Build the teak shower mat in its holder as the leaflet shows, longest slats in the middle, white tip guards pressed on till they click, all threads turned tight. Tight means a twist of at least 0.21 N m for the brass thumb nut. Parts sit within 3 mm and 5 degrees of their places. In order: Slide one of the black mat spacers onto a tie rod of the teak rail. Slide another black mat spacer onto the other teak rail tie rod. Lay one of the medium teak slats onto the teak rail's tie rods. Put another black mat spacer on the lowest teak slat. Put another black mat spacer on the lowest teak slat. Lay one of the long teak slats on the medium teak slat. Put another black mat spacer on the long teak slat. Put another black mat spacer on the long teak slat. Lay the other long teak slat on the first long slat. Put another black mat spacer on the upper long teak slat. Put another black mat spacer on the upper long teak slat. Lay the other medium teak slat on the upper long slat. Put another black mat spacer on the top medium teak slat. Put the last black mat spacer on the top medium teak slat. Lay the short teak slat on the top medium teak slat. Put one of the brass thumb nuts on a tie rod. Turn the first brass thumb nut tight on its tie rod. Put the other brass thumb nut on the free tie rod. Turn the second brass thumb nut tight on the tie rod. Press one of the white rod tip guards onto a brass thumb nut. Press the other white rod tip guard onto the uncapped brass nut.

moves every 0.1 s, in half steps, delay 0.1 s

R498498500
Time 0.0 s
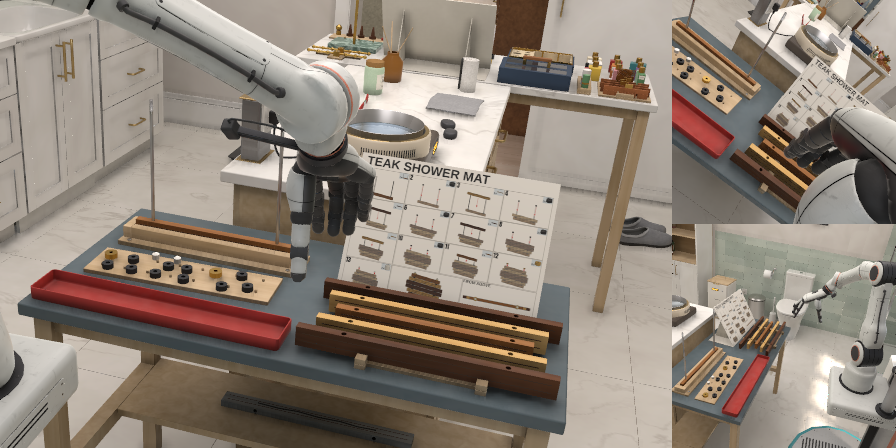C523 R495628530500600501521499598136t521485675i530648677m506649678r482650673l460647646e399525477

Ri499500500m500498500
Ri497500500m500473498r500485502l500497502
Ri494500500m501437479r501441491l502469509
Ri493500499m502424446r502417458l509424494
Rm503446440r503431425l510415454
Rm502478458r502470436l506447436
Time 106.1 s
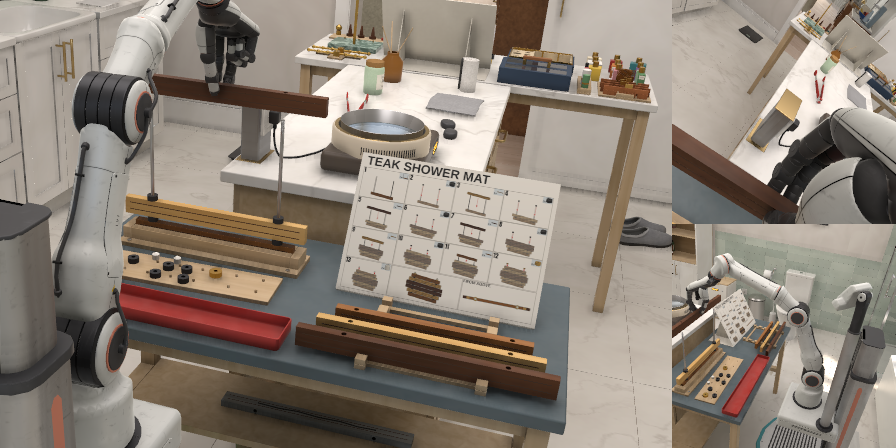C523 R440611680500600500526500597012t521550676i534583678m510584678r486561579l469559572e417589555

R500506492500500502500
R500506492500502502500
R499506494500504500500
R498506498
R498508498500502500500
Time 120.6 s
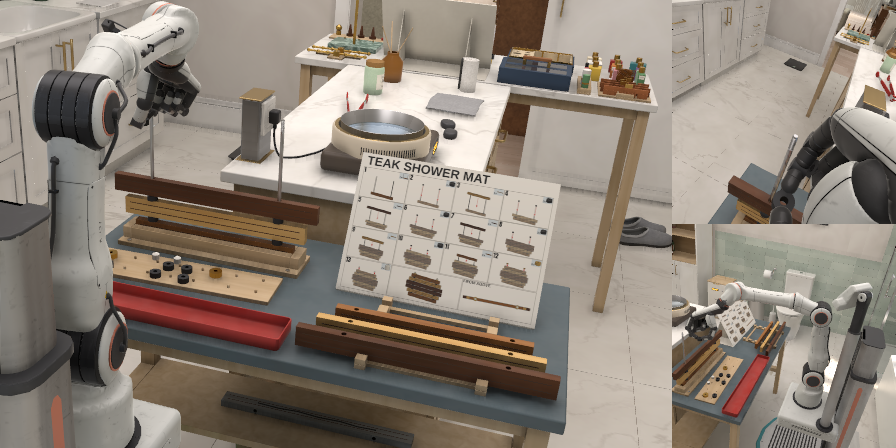C523 R403629670466594507519499598007t524547654i525585656m509564589r486561580l469560573e411583530

R513466552500510500500
R516484559500506500500
R515494554
R513500546
R510502529
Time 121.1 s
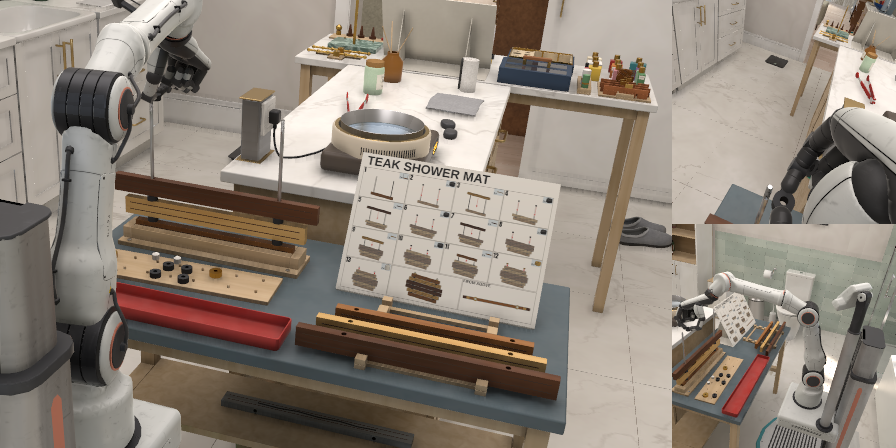C523 R407622684467594509526500596007t524547654i525586656m509564589r486561580l469560573e413585544

R506500511
hold
hold
hold
R498498500
R494498501
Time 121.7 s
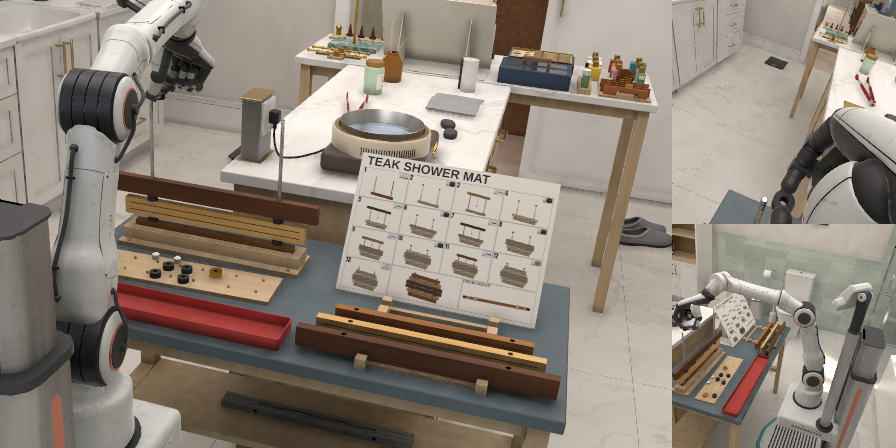C523 R408623687467594509526500596007t524547654i525586656m509564589r486561580l469560573e413587548

R490498500
R490498500
R489498502
R489498502
R489498502
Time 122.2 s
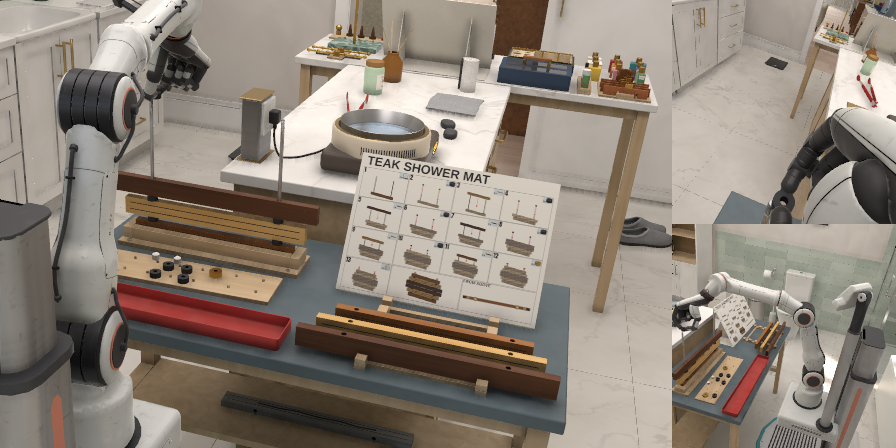C523 R406623688467594510526500596007t524547654i525586656m509564589r486561580l469560573e413587549

R492498500
R494502501
R496506499
R498508498
R501508496
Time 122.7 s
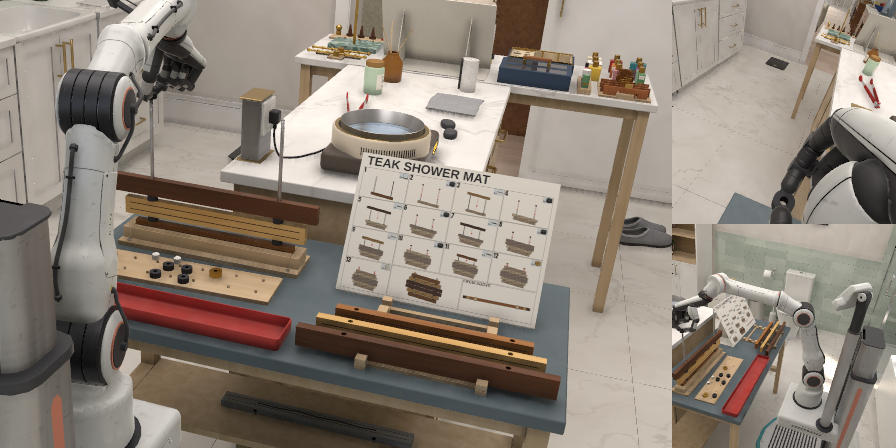C523 R403624689467594509526500596007t524547654i525586656m509564589r486561580l469560573e412587549

R501510496
R502510498
R502508498
R501510496
R501510496
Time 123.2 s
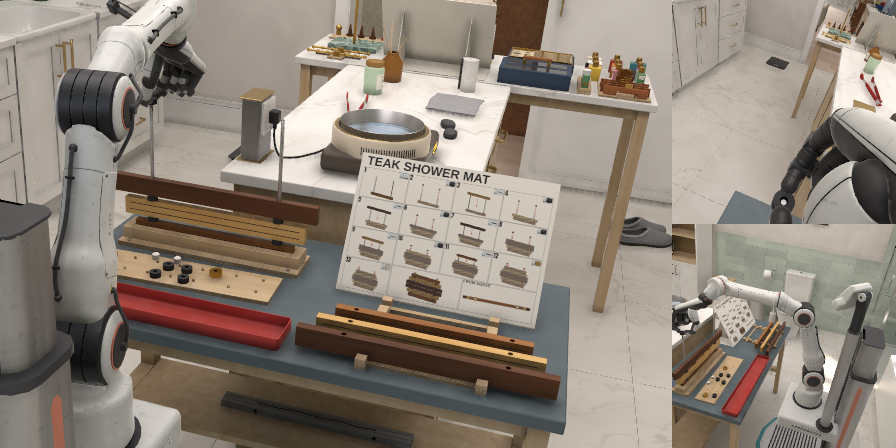C523 R403626689466594509526500596007t524547654i525586656m509564589r486561580l469560573e412587549

R500508498
R500508498
R500510498
R500510498
R501508496
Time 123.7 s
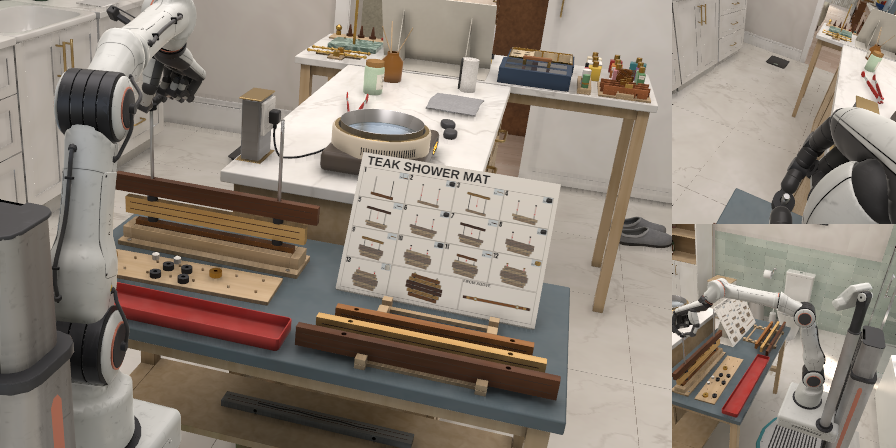C523 R403630689466594509526500596007t524547654i525586656m509564589r486561580l469560573e412587548

R501506496
hold
hold
hold
R502514498
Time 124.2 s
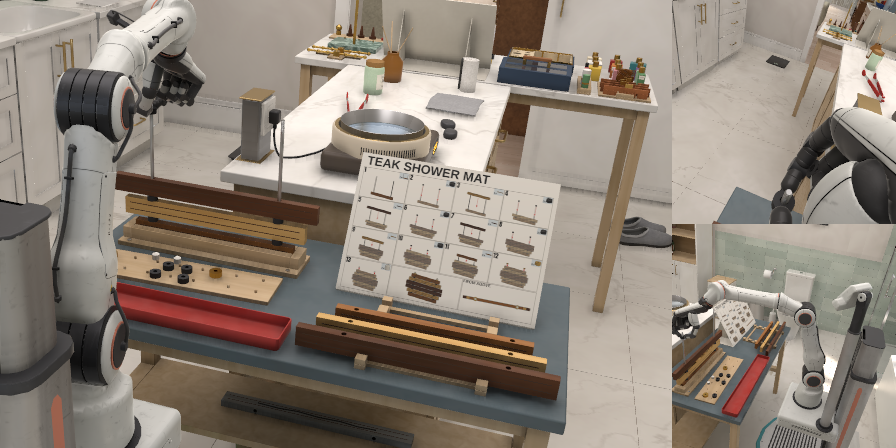C523 R403631689466594510526500596007t524547654i525586656m509564589r486561580l469560573e412587548

R502536498
R500564498
R501582496
R501598496
R502602498
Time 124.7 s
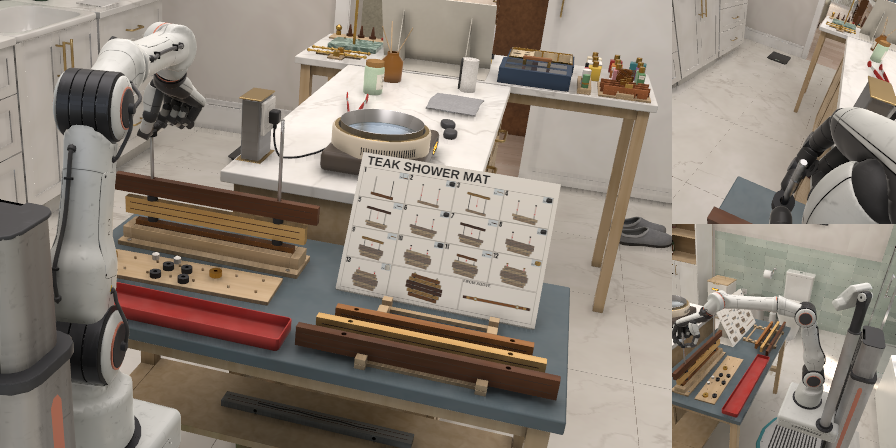C523 R403647689467594509526500596007t524547654i525586656m509564589r486561580l469560573e412586547

R500594498
R501574496
R501552496
R502534498
R502516498
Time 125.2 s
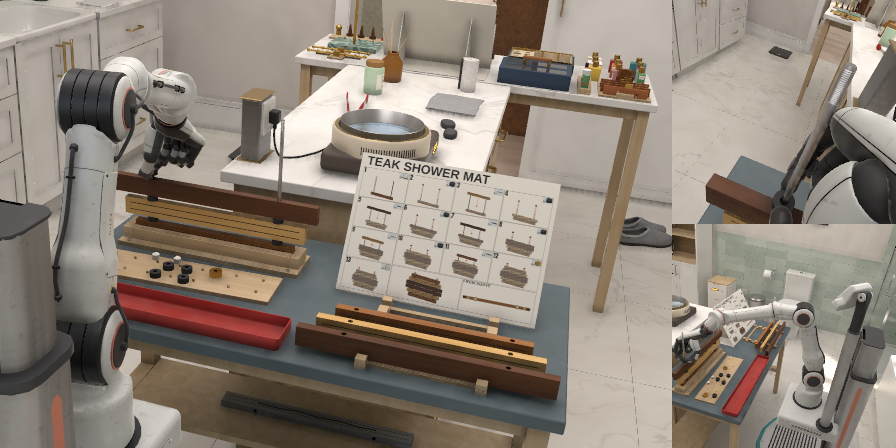C523 R403668689466594509526500596007t524547654i525586656m509564589r486561580l469560573e412587549

hold
R500496498500502498500
hold
hold
Rt501504499i501495498
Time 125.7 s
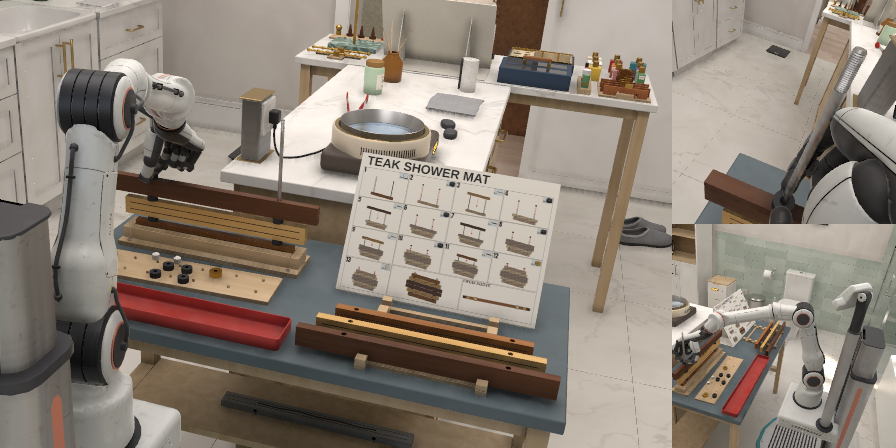C523 R404669689467594510527500596007t524547654i525586656m509564589r486561580l469560573e412587550

Rt500501499i500498499
Rt500499500i500501500
Rt500499500
Rt500498500i500502500
Rt500498500i500503500
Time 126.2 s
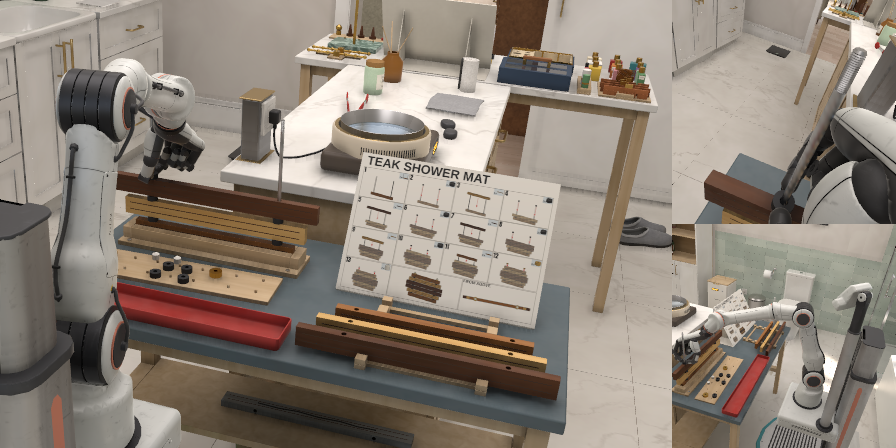C523 R404669689467594510527500596009t525545654i525587657m509564589r486561580l469560573e412587550

Rt499494500i499507500m500499502r500499502l500499502
Rt500496500i499505500m500499508r500500505l500500504
Rm500497511r500499506l500498505
Rm500498510r500499504l501497508
Rm500500507r500496506l502497505
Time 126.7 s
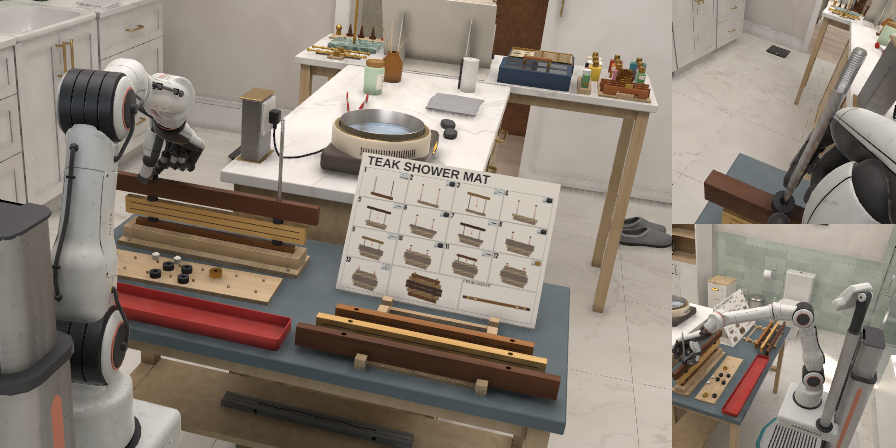C523 R404669689467594510527500596016t524540654i524593657m509561599r486560585l469558577e412587550

Rm500501505r500498507l501498504
R503496497r500498505l501500503
R513488495r500500503
R523478489r500500502
R527472477l500500501
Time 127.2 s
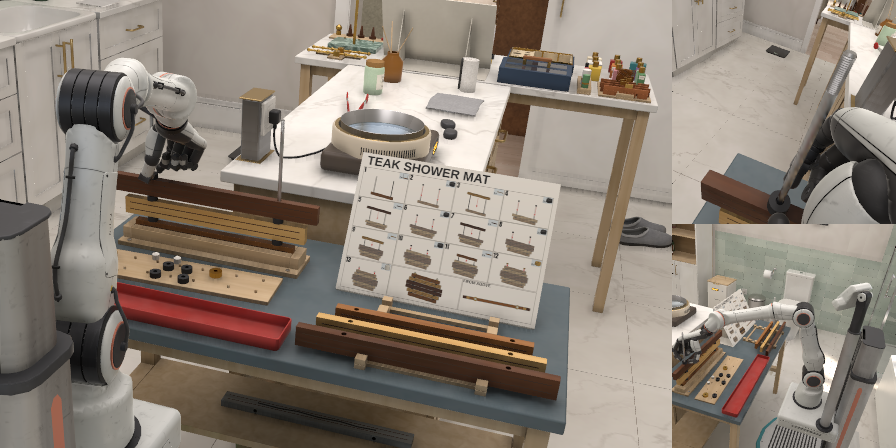C523 R405668689467594510527499596016t524540654i524593657m509562605r486557593l470556584e412587549

R522474464
R506478442
R488486424
R478494413
R475504417498504500500
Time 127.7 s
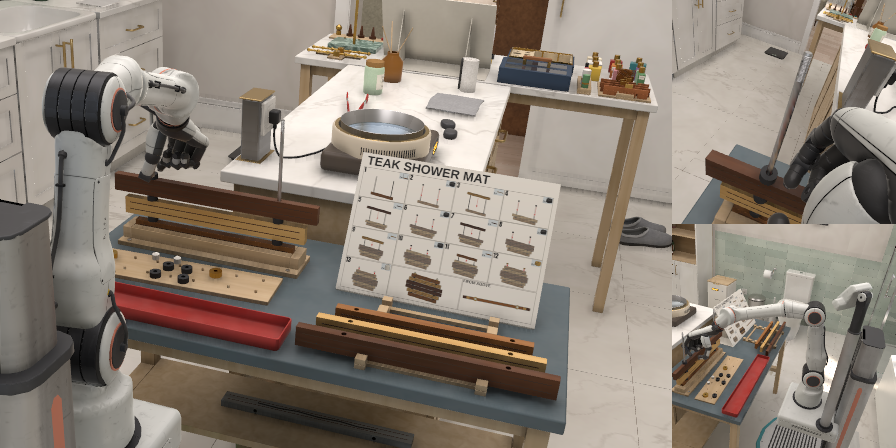C523 R407663675467594511528499596016t524540654i524593657m509562605r486557594l469556585e412584537

R471526428498512502500
R462548441498520502500
R463558455498522500500
R467552464498520500500
R468550467498520500500
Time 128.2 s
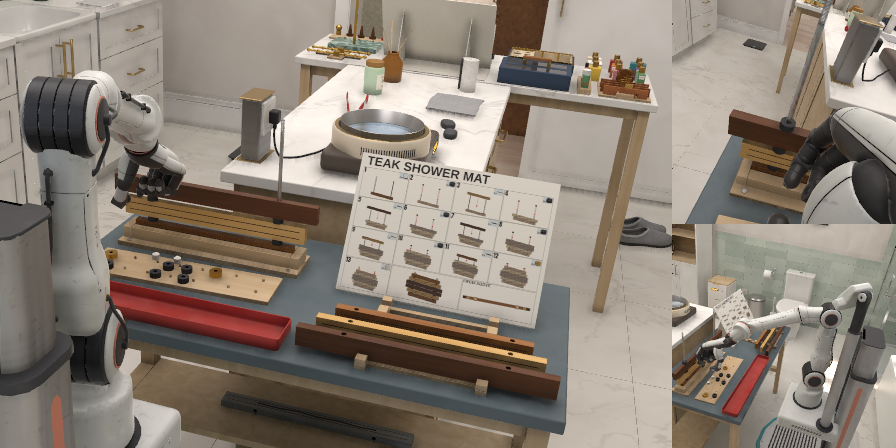C523 R398673659469594516542499591016t524540654i524593657m509562605r486557594l469556585e410583520

R468550468498520500500
R466552468498520500500
R468552468500520500500
R466554466500522500500
R465556464500524502500
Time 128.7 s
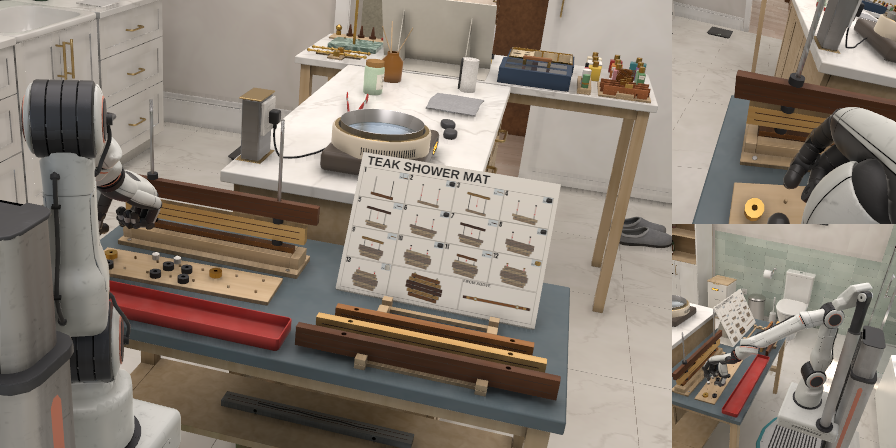C523 R389687651472594521559500581016t524540654i524593657m509562605r486557594l469556585e411583518

R470548469500520500500
R478536479500516500500
R486522487
R495510495498502502500
hold
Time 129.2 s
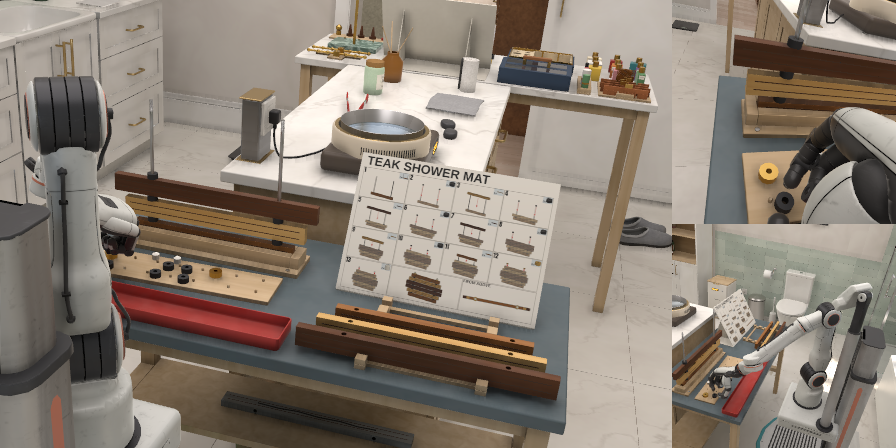C523 R383697645475594524570500572016t524540654i524593657m509562605r486557594l469556585e410583521

hold
R502498498500500500500
hold
R502500500
R511510506
R518520512
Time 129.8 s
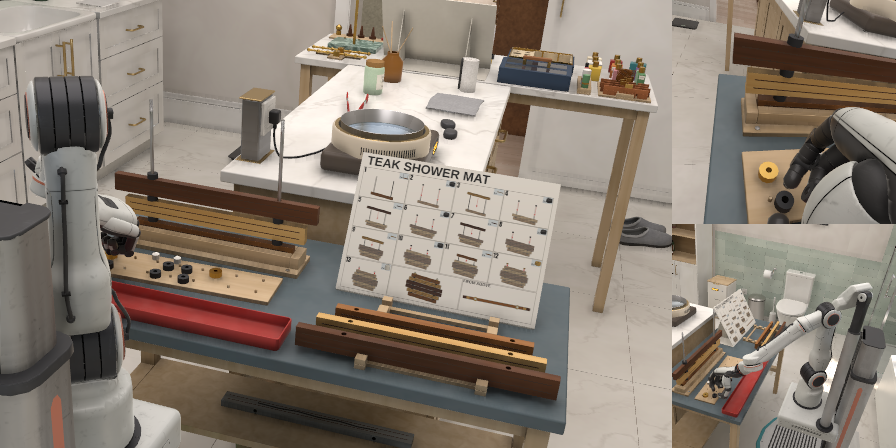C523 R383697645475594524570500572016t524540654i524593657m509562605r486557594l469556585e410583522

R520526512
R516528510
R511528506
R504522501
R502512498
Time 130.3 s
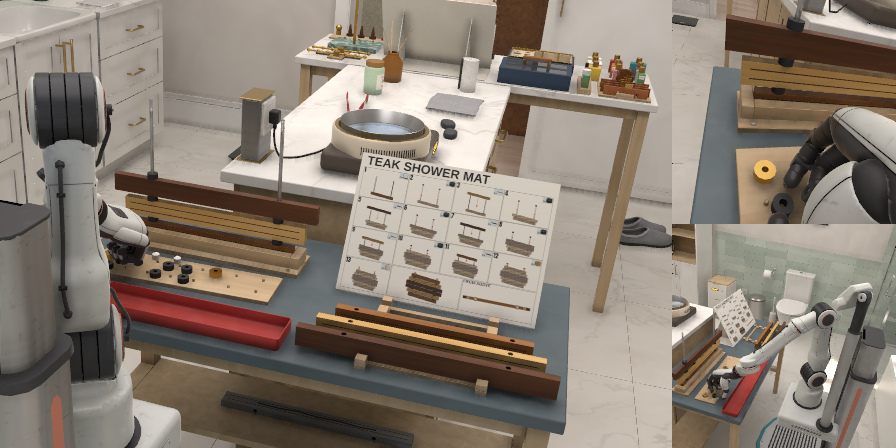C523 R387705648475594523570501572016t524540654i524593657m509562605r486557594l469556585e408583528

R500502498
hold
Rt500503500i501496500
Rt500505500i501495500
Ri501495500
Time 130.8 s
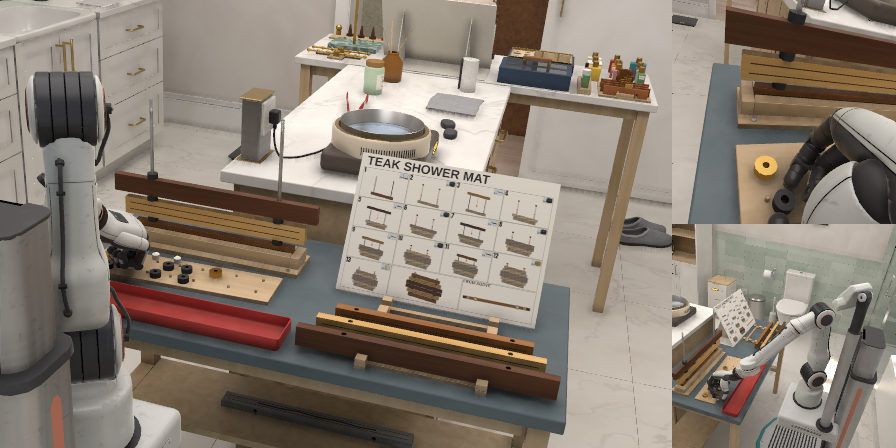C523 R387706648475594524570500572015t525541654i524593657m509562605r486557594l469556585e408583529

Ri500495500
Rt500502500i500495500
Ri500495500
Rt500499500i500499499
Rt500501499i500497498m500500498r500500497l501500498
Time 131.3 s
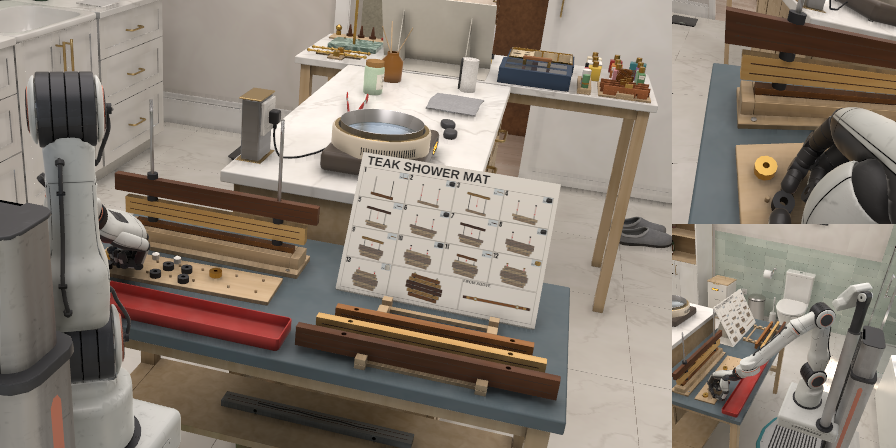C523 R387706648475594524570500572008t525545655i525586657m509562605r486557594l469556585e408583529

Rt500504498i501495497m500500495r500500496l501501496
Rt501505498r500500496
Rt501507498i501495498m500500495r500500496l501501496
Rm500500496r500500496l501501497
Rm500500496r500501496l501501497
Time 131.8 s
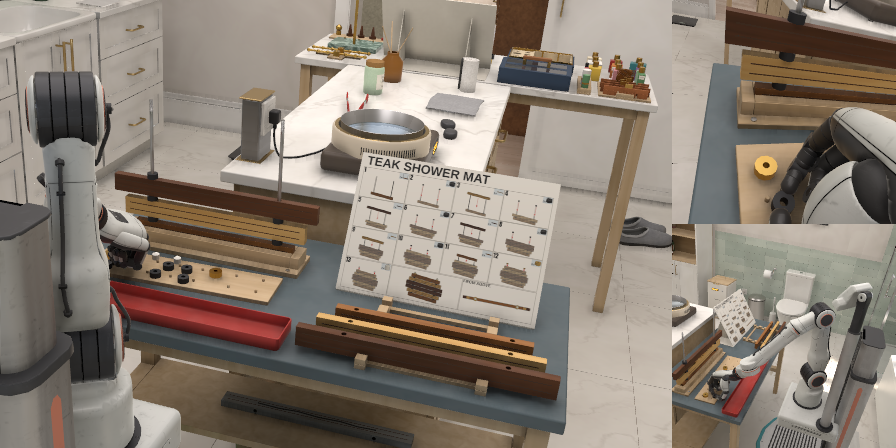C523 R387706648475594524570500572007t524545654i525584656m509562599r486557589l470557580e408583529

Ri501495498m500500496r500501496l500501497
Rm500500496r500501496l500500497
Rm500500496r499501496l500501497
Rm500501496r499501496l500501497
R502500502
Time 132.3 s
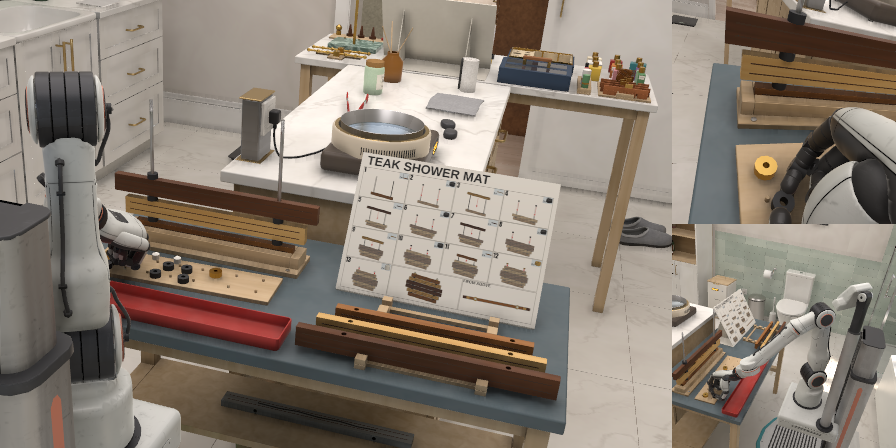C523 R387706648475594524570500572006t525546654i526584656m509562593r486558583l470558575e408583529

Rm500502498r500502498l500501498
hold
hold
R502484500
R502468498
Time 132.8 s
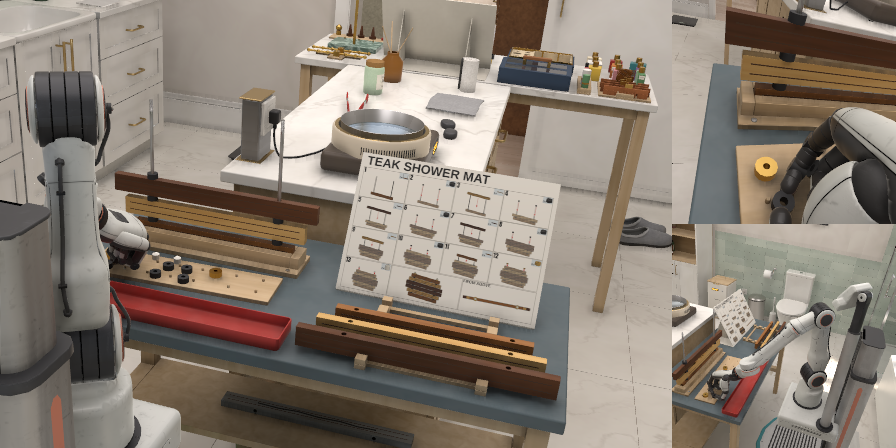C523 R387706648475594524570500572007t525546654i526584656m509564589r486560580l469560572e407583529

R508454500
R518450500500498500500
R540444503500494500500
R561440503500490500500
R569438503500488500500
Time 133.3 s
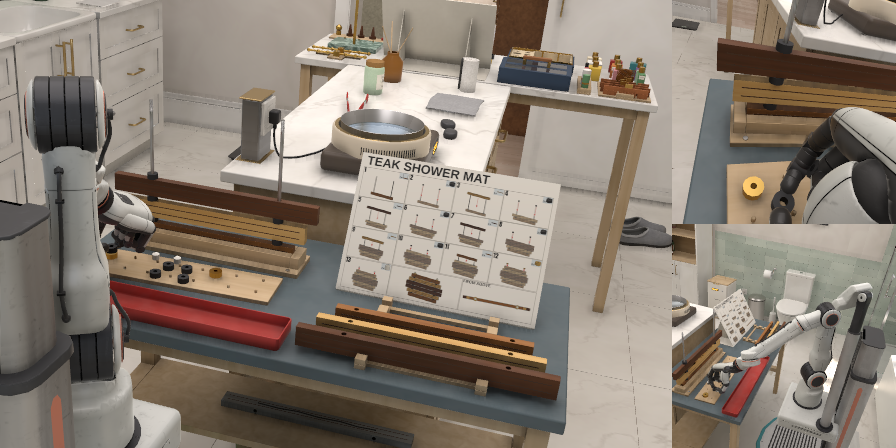C523 R391695648475594524568500573007t524546654i526584656m509564589r486560580l469560572e410583521

R571438501500488500500
R571440501500490500500
R569438503500490500500
R569440503498490498500
R571438503500488498500
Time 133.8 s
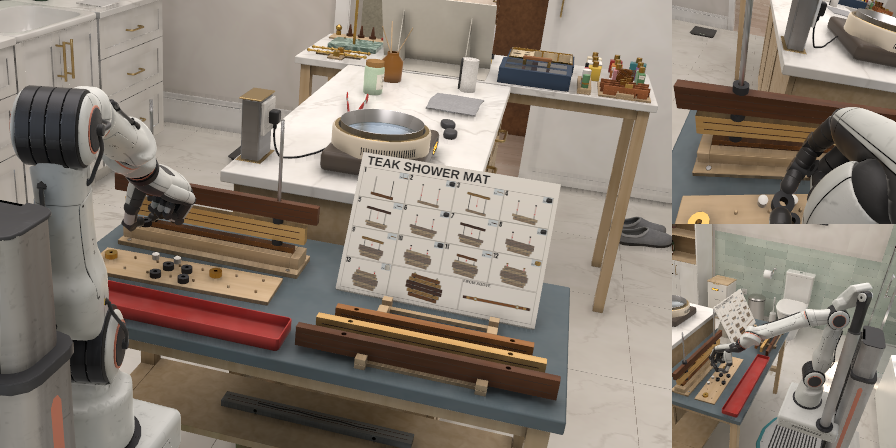C523 R410678649472593521561500580007t524546654i526584656m509564589r486560580l469560572e410583510

R573436502500488498500
R577434502500488498500
R579434503498488498500
R579434503498486500500
R579432503500486500500
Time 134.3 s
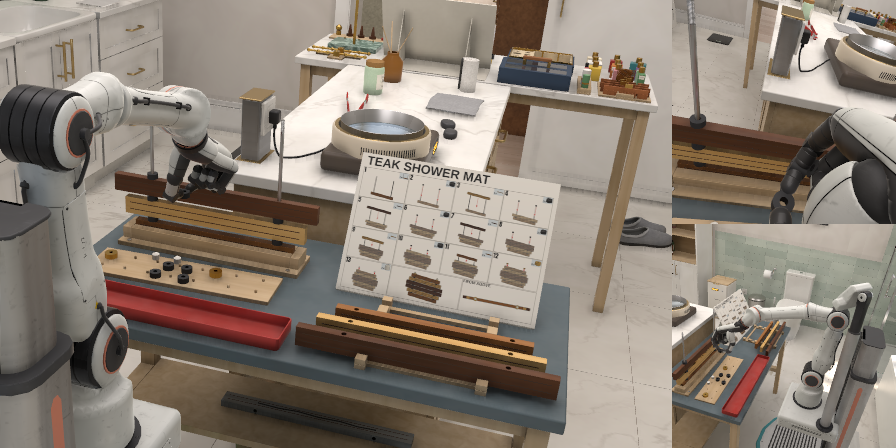C523 R430661650471594518551500586007t524546654i526584656m509564589r486560580l469560572e406583510

R581432505500488500500
R579432505500488498500
R579434503500488498500
R579432503500488500500
R579434503500486500500
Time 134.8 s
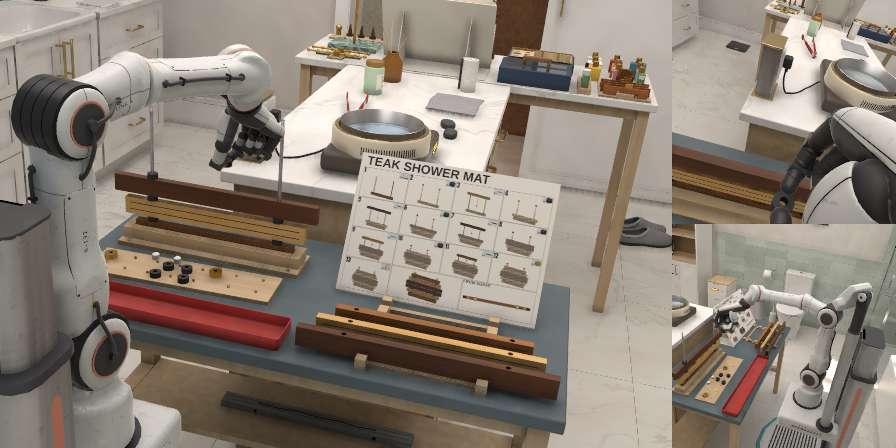C523 R451642650469594515540499591007t524546654i526584656m509564589r486560580l469560572e409583520

R576434506500488500500
R575438514498488500500
R569448523498490500500
R554466534500494500500
R540478543500496500500
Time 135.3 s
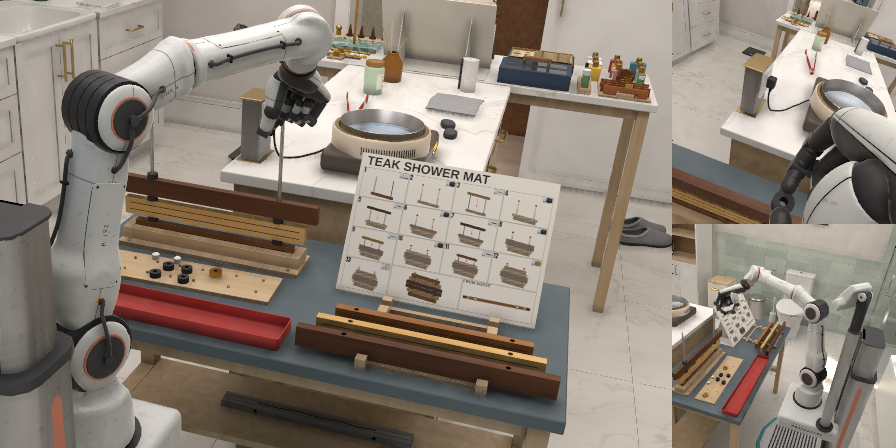C523 R472625653468594510529500596007t524546654i526584656m509564589r486560580l469560572e422585536

R530488550
R521496552502498500500
R513500546502500500500
R509502535
R502500517
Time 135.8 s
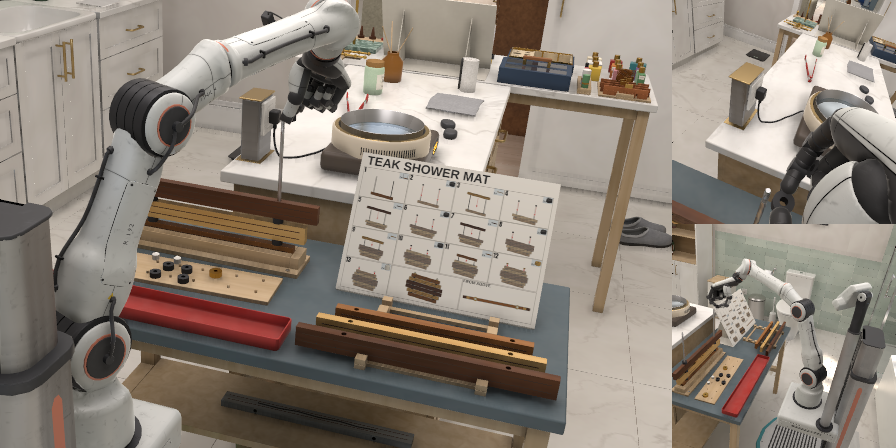C523 R480622666467594509527500596007t524546654i526584656m509564589r486560580l469560572e433590550

hold
hold
hold
hold
hold
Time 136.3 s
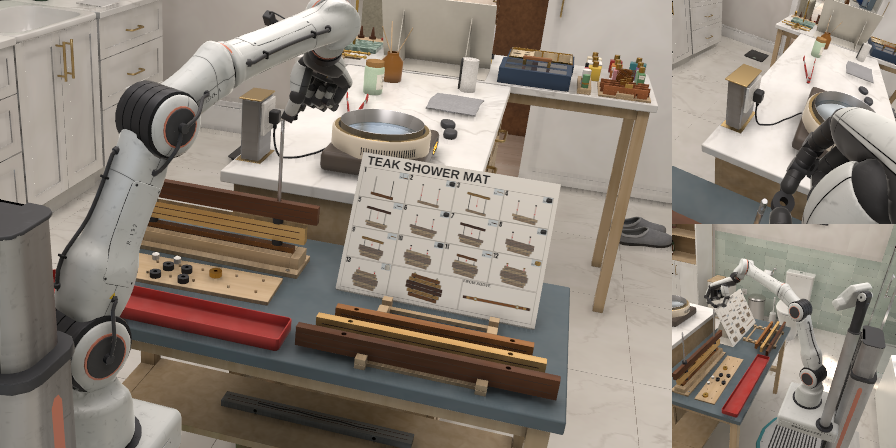C523 R480622668468594510527499596007t524546654i526584656m509564589r486560580l469560572e434591551

R499498496
hold
hold
R498498498t502506498i500495499r499501499
hold
hold
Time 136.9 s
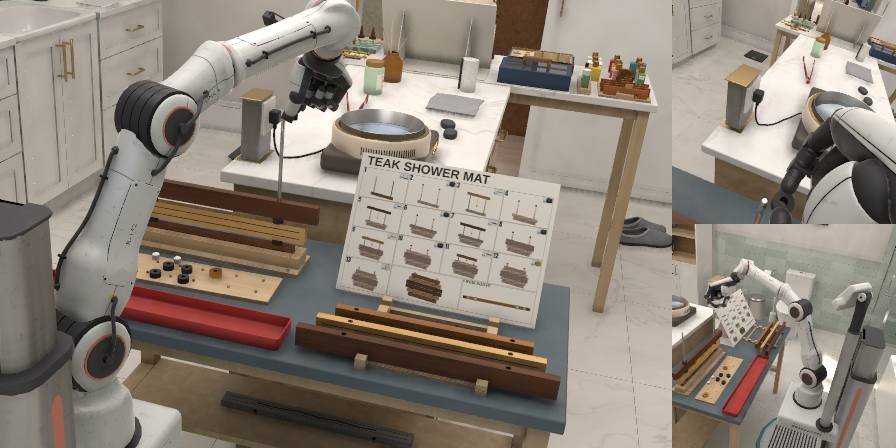C523 R480622668468594510527499596007t525546654i525584657m509564589r486560579l469560572e434591551

R496498499t501507497i501494497r500501500
R494498501498498500500
R492498500496498501500
R492498500496500501500
R492498500496500499500
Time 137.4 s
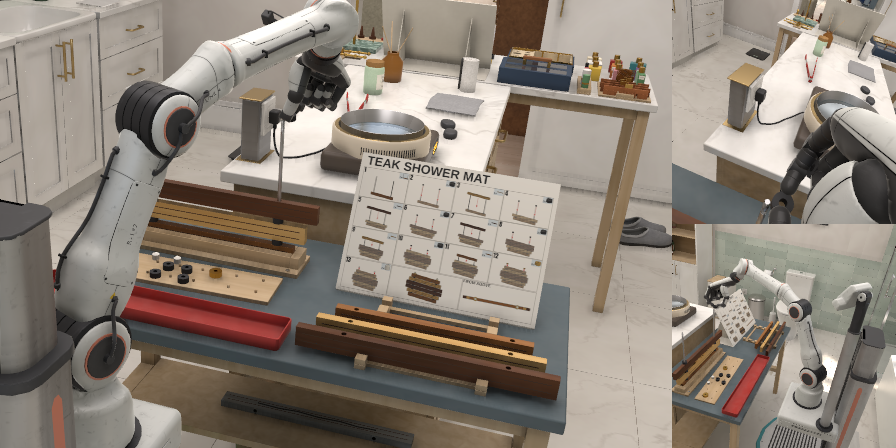C523 R479623668467594508527501596007t526546654i525584657m509564589r486561579l469560572e434592552

R490498500496500499500
R489498502
R491498502496500499500
R494498501496500499500
R492498500496500499500
